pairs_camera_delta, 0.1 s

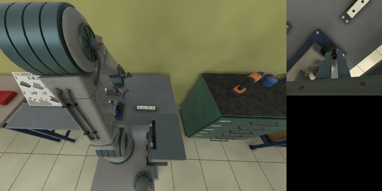R -148 1 685, 1 58 81, 73 55 -40, 11. Base. Head -89 54. Camera 766, 0 -58 -81

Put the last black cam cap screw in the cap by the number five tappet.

position x=-48 y=-14 z=-14 rotation rx=+0.0 ry=-8.9 rz=-11.5 grip=-11 | base forward=+0 left=+0 turn_left=+0.0 | head pan=+0.1 tilt=+0.0
